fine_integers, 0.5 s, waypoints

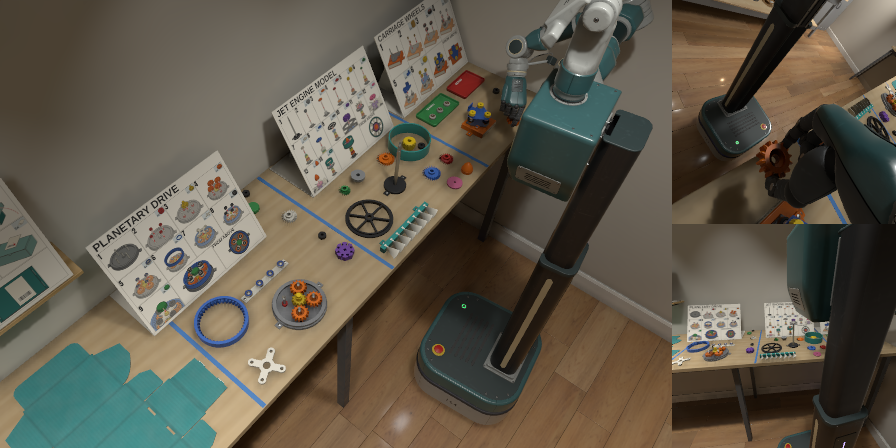R 224 -396 103, 0 0 -100, -45 89 0, 23, tips 15 21 124, 15 72 125, 7 45 63, -10 43 56, -22 42 51. Base. Camera -63 1098 1351, 34 -51 -79, -84 -55 0
22391,-39572,10275,7299,-30534,-57,2293,1528,2050,12425,1479,7220,12508,653,4466,6317,-1016,4301,5620,-2214,4202,5114,0,0,0

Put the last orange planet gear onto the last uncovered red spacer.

26041,-31644,10288,7697,-30431,-74,895,1526,2537,12331,1499,6747,12424,653,4464,6513,-1014,4213,5712,-2114,4105,5210,19,87,0
